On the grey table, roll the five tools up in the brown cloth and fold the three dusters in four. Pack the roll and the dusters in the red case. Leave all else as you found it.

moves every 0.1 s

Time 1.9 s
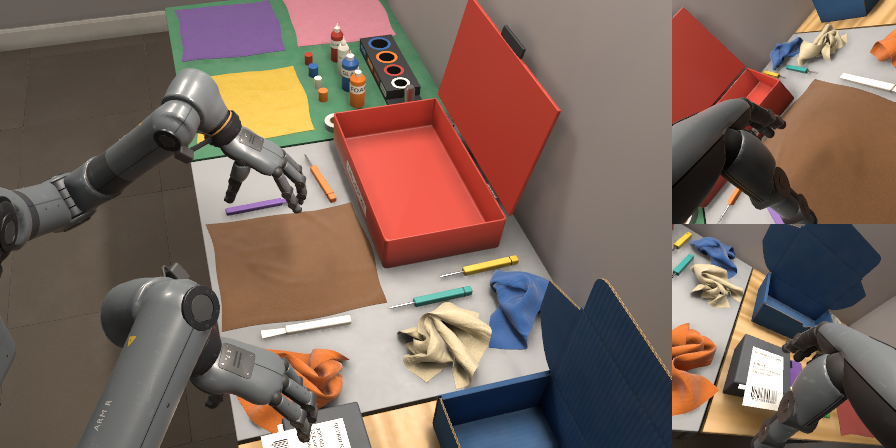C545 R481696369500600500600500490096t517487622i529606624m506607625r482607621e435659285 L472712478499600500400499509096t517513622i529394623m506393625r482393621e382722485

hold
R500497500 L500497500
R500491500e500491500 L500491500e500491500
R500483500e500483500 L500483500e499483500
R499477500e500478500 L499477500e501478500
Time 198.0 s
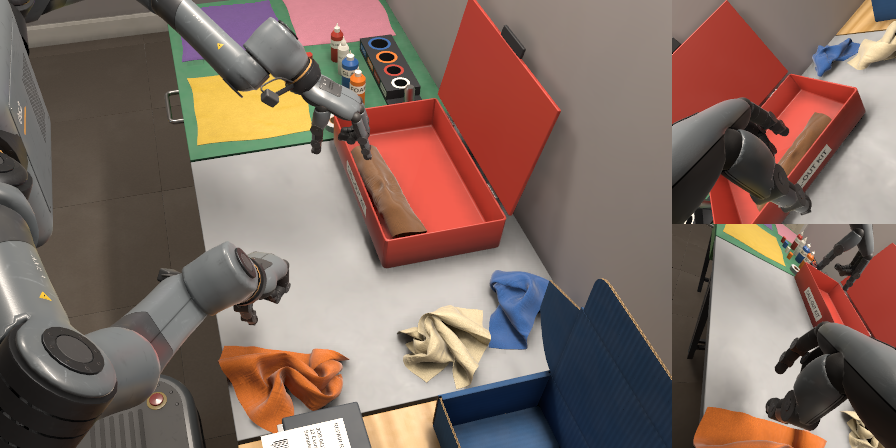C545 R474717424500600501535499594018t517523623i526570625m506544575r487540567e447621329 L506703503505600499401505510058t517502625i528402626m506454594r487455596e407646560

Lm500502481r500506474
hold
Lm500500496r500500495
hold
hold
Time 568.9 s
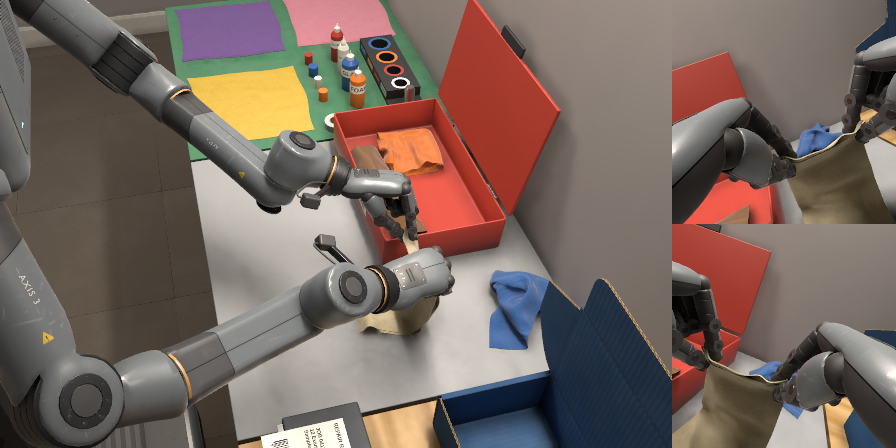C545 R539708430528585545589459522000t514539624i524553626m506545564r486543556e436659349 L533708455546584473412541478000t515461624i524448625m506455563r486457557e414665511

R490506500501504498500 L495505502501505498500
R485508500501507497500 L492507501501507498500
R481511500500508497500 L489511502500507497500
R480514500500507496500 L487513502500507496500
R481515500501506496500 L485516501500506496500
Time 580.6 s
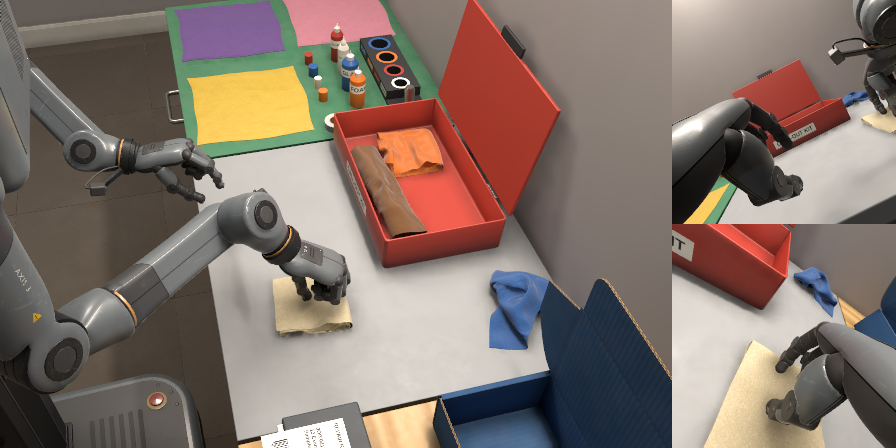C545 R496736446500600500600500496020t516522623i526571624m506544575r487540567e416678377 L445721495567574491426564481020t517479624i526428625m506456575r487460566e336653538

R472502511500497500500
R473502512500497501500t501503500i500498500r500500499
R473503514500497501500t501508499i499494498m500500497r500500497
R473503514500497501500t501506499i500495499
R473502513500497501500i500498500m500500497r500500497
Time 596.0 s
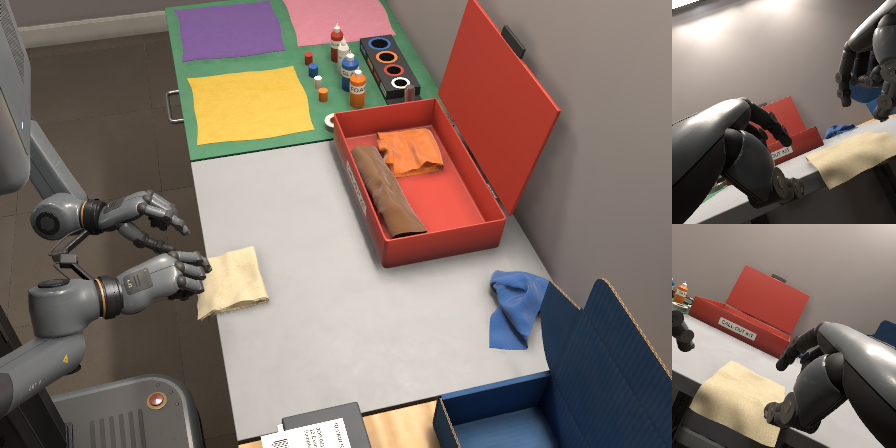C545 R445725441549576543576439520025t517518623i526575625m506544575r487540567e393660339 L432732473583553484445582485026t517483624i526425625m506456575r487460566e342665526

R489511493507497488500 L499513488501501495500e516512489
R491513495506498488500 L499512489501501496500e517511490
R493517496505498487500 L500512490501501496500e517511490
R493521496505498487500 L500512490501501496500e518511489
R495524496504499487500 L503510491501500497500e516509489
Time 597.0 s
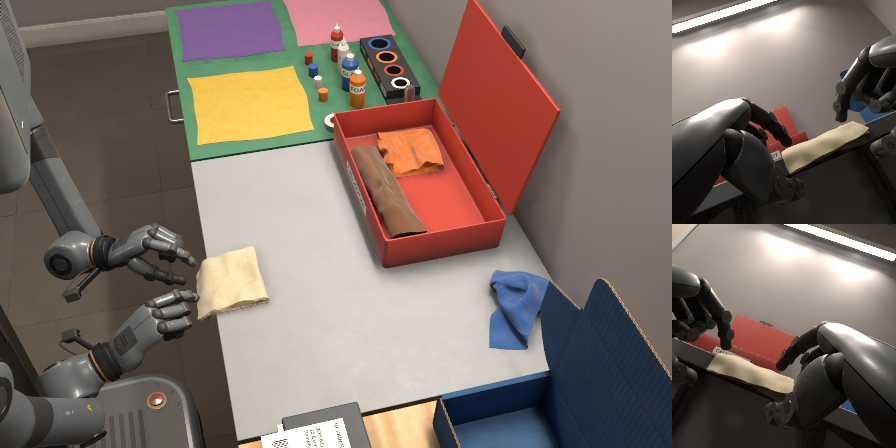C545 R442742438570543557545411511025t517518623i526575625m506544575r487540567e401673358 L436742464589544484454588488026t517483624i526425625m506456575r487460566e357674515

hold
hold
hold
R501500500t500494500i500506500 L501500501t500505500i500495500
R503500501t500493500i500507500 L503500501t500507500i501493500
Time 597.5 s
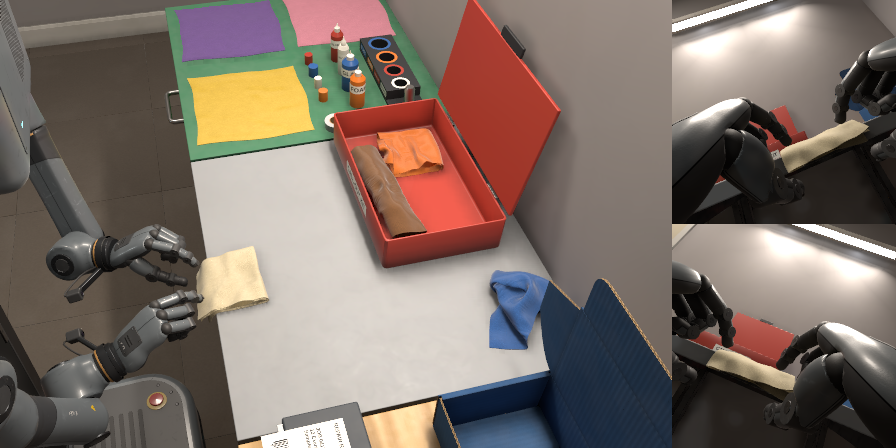C545 R443742439570544556546412512030t517515623i526578625m506544575r487540567e401673358 L437742464589544484454588488030t517485624i526422625m506456575r487460566e357675515

R506500502 L506500501
R508500503 L508500501
R510500503 L510500501
R511499503 L512499502
R512499503 L512499503
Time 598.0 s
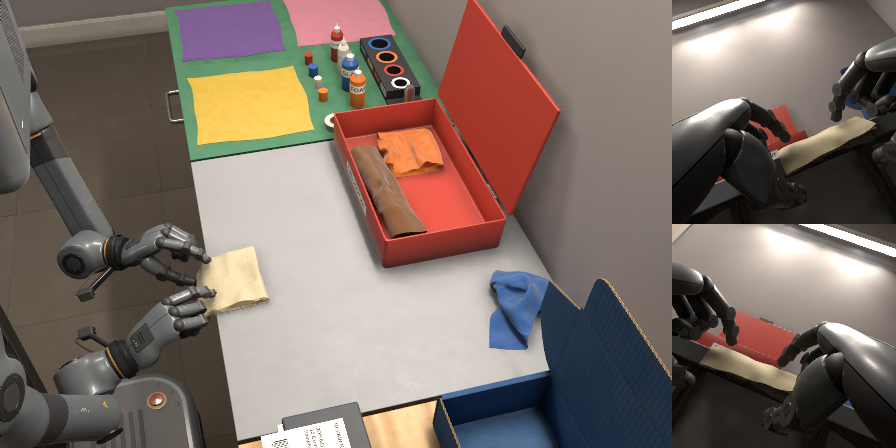C545 R448742440570544556546412512035t516511623i527581625m506544575r487540567e404673359 L442742465589544484454588488036t517489624i527418625m506456575r487460566e360675515

R512500503 L511500503
R512500503 L512500503
R511499503 L511498503
R505495501 L505495501
R498492499 L498492499
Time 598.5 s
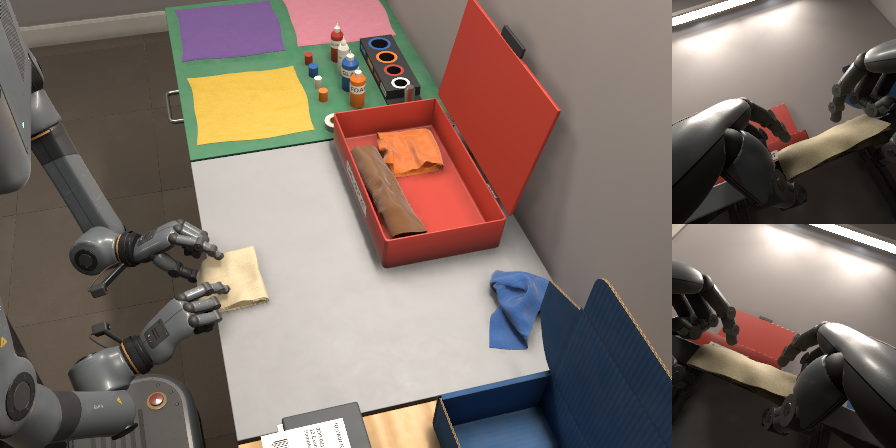C545 R453741441570544556546412512035t516511623i527581625m506544575r487540567e406673359 L447741466588544484454588488036t517489624i527418625m506456575r487460566e362675516

R494491498 L494491499
R493492499 L494492499
R495495499 L496495499
R498497500 L498498499
L499499499
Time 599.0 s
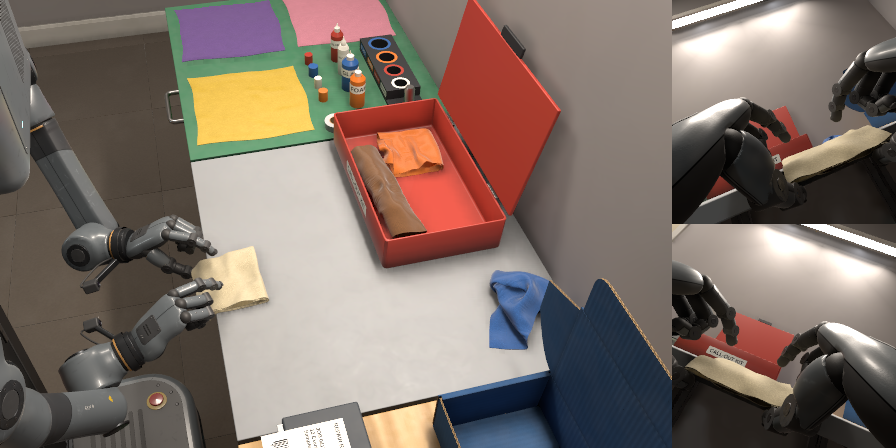C545 R450738441570544556546412512035t516511623i527581625m506544575r487540567e405672356 L444738466588544484454588488036t517489624i527418625m506456575r487460566e359674519

hold
hold
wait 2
R499498500t500506500i499495500 L499498500t500493500i499505500
R497495499 L498495500
R497495499i499495500 L497495499i499505500
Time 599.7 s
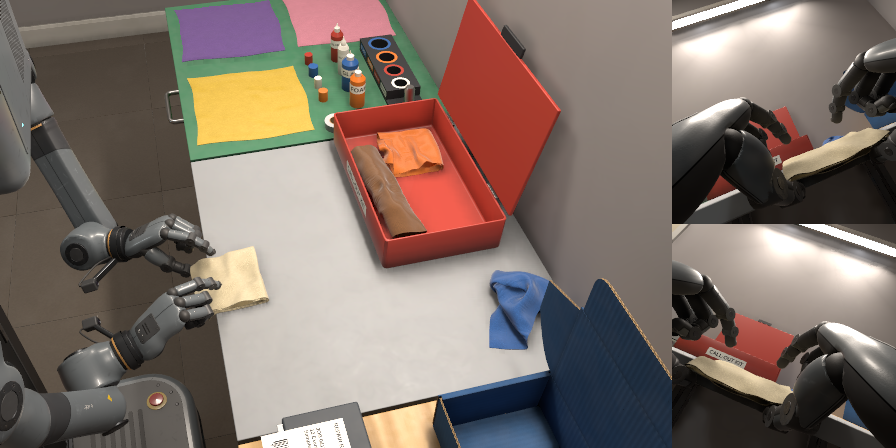C545 R450737441570544556546412512030t516515623i526578625m506544575r487540567e405671355 L444737466588544484454588488029t517485624i526422625m506456575r487460566e358673519

R498495499t500504500i499495500 L498495499t500496500i499505500
R500496500i499495500 L500497500t500497500i499505500
R501498500t500503500i499495500 L501498501t500497500i499505500
R502499501t500504500i499495500 L502498501t500496500i499505500
Ri499495500 Lt500495500i499505500
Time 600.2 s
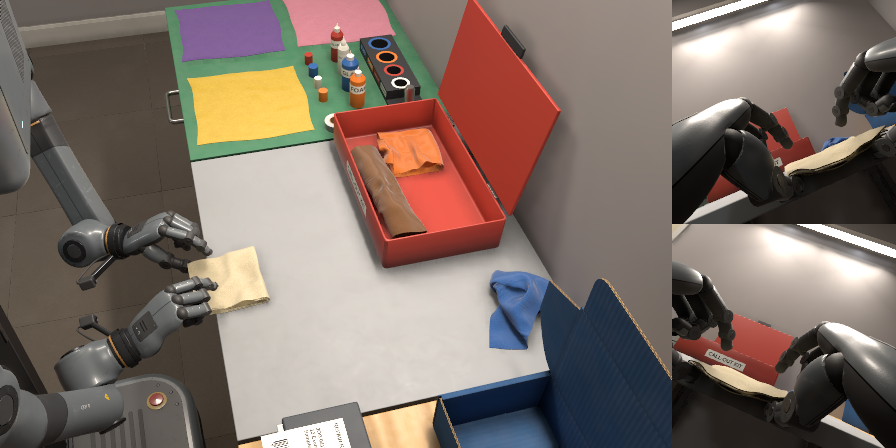C545 R450735441570544556546412512021t517520623i526570625m506544575r487540567e404671354 L444735465588544484454588488020t517480624i526429625m506456575r487460566e358673520

R501499500t500504500i499495500 L501499500t500495500i499505500
Rt500504500i499495500 Lt500495500i499505500
R501500500t500504500i499495500 Lt500495500i499505500
R500501500t500504500i499495500 L500501500t500495500i499505500
R499502500t500504500i499495500 L500502500t500495500i499505500
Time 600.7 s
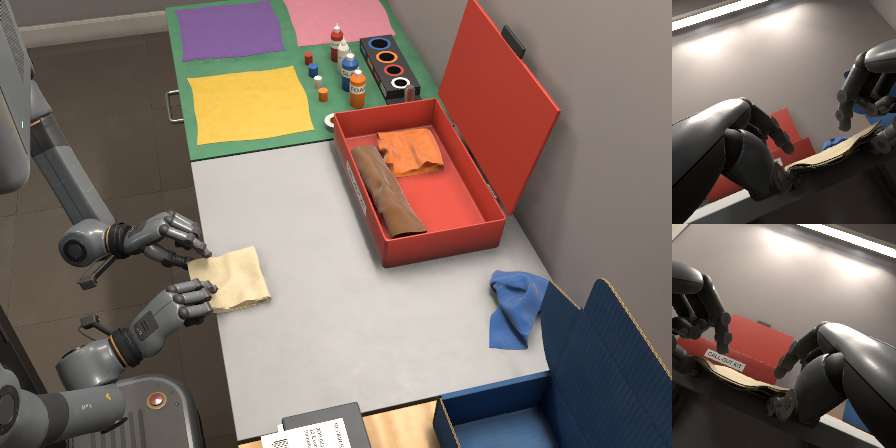C545 R450735441570544556546412512012t517525623i525562625m506544575r487540567e405671354 L444735466588544484454588488009t517472624i525437625m506456575r487460566e358673520

R499502500t500504500i499495500 L499503500t500495500i499506500
R499502500t500504500i499495500 Lt500494500i499506500
R499502500t500504500i499494500 L499502499t500494500i499506500
R499503500t500505500i499494500 L498503499t500494500i499506500
R499503499t500505500i499494499 Lt500494499i499507499
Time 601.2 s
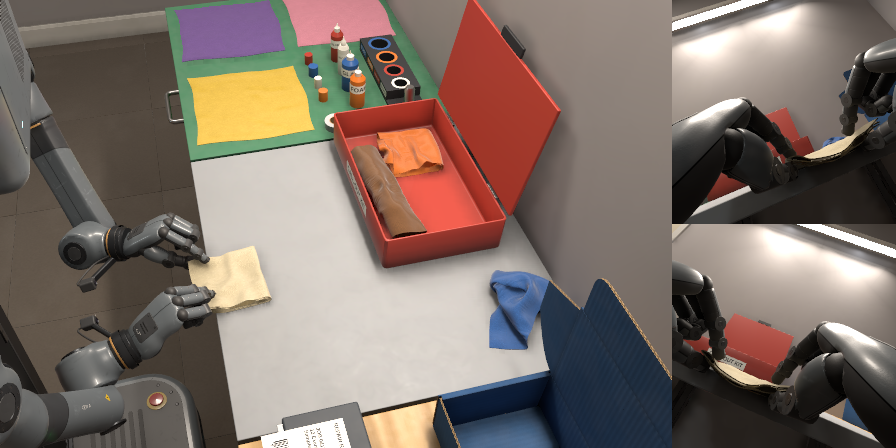C545 R449737441570544556546412512002t517531624i524554626m506544575r487540567e405671355 L443736465589544484454588488000t517464624i524446626m506456575r487460566e358673519

R498502499t500505500i499493498 L499502500t500494499i499507498
R498502500t500505500 L499503500t500494500
R499502500t500506500 L499503500t501496499
R499502500t501507500 L499502499t501491497i499510496m500500499r500500499
R499503499t501508499i500500501 L498502499t502487495i499515494m500500497r500500497
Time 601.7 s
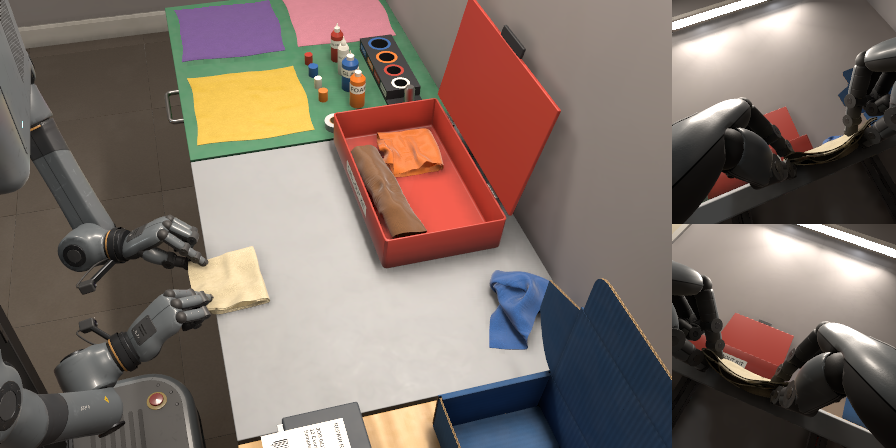C545 R449738440570544556546412512000t516535625i524552625m506544575r487540567e404672355 L443738465589544484454588488000t516463624i524447626m506456574r487460566e359674519

R499503499t501507498i500496499 L498503500
Rt501510496i499489496m500500498r500500498 Lm500500497r500500497
Rt502514495i499485494m500500497r500500497 Lm500500497r500500497
Rm500500497r500500497 Lm500500497r500500497
Rm500500497r500500497 Lm500500497r500500497
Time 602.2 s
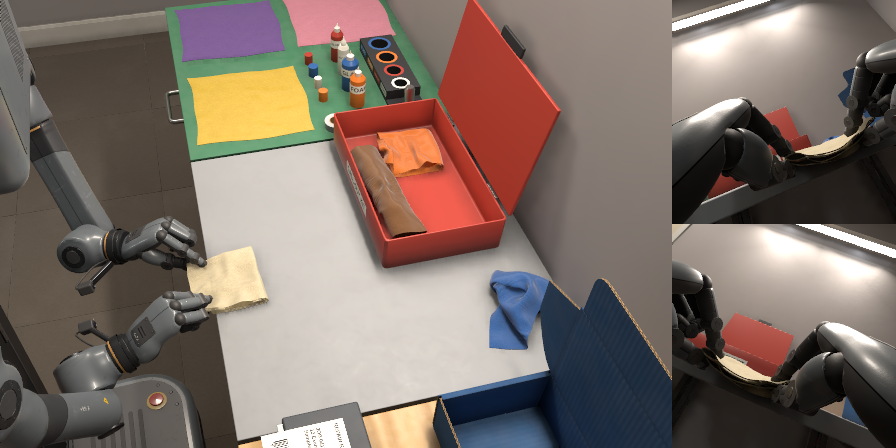C545 R448738440570543556546412511000t516537624i524552625m506544572r487540564e404672356 L442738465589543484455588488000t515462624i524447626m506456569r487460561e359674518

Rm500500497r500500497 Lm500500497r500500497
Rm500500497r500500497 Lm500500497
Rm500500497r500500497 Lm500500497r500499498
Rm500500497r500500497 Lm500500497
Rm500500497 Lm500499498r500499499
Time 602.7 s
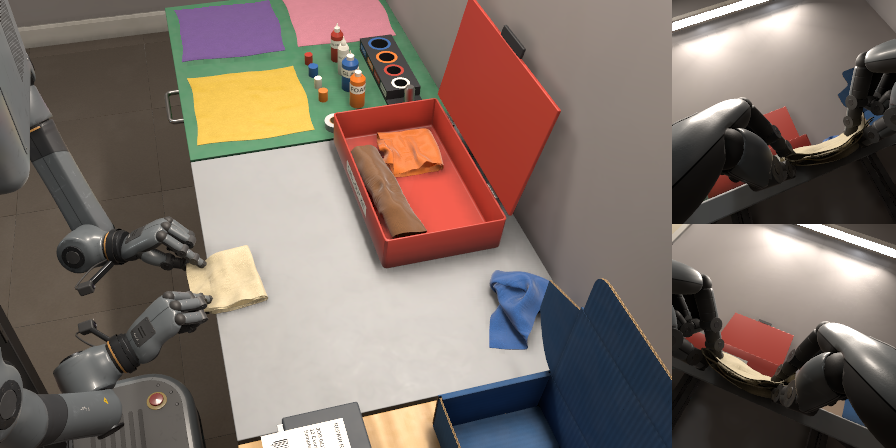C545 R448738440570544556546412511000t516537624i524552625m506544567r487540559e404672356 L442738465589544484454588488000t515462624i524448625m506456565r487459557e359674518

Rm500500497r500501498 Lr500499499
R500500500 Lr500499499
R500497500500500501500m500501498r500501499 L501497500500500501500
R501492501499500502500r500501499e496495491 L501492500500500502500r500499500
R502485501499500504500r500501499e495491483 L502485501499500504500e486493511
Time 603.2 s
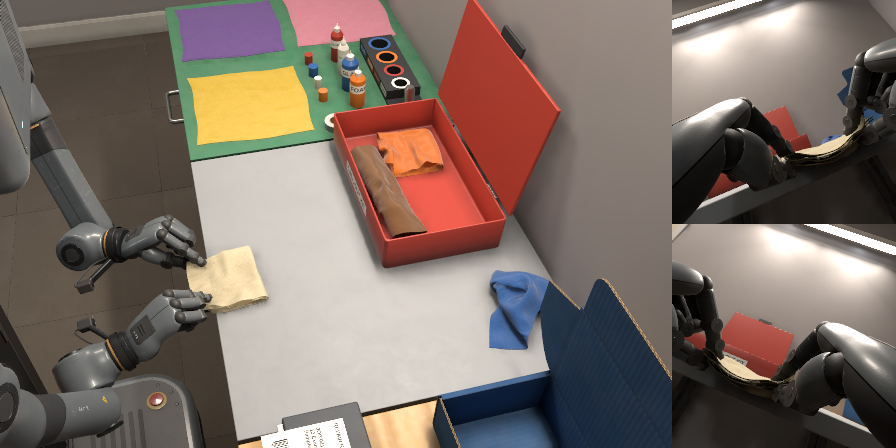C545 R449737440569545556547413512000t516537624i524552625m506545563r487542557e404671354 L442737465588545484453587488000t515462624i524448625m506455564r486457556e357673520

R503478501499500506500r500501499e496487478 L503478502498500506500
R506473502498500507500 L506473503498500507500
R510471504498499506500 L509470504499500506500
R513471506499499505500 L513471506499500506500
R515472507499500506500 L516472507498500505500
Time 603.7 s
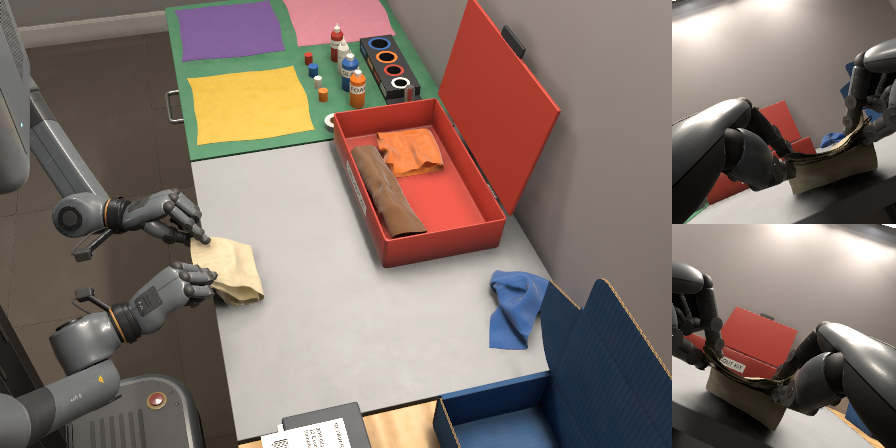C545 R453723442563555555557419515000t516537624i524552625m506545563r486543556e403663343 L446723467582555483442581486000t515462624i524448625m506455564r486457557e350666529

R516473508499501506500 L516473508498500505500
R516473509499500505500 L516474509499500505500
R517474508499500503500 L516474509499500504500
R518475509500500502500 L517474509499500502500
R519475510500500502500 L518475509499500502500
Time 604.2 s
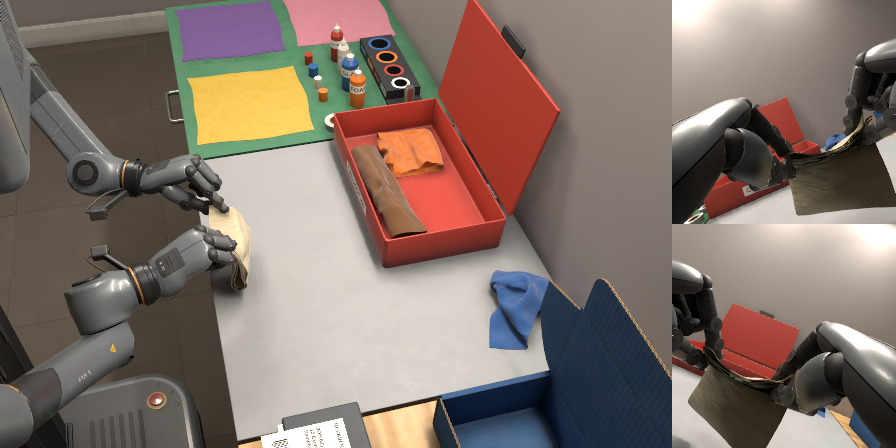C545 R462709447558561554564425516000t516537624i524552625m506545563r486543556e404660339 L455708472577561481436575484000t515462624i524448625m506455564r486457557e348662535

R519476510499500502500 L519477510499500502500e498497503
R519477510499500503500e497504504 L520477511500500502500
R519478511 L520478512500500502500
R517481511500500502500 L517481511499500502500
R516484509500500502500 L516484509499500502500
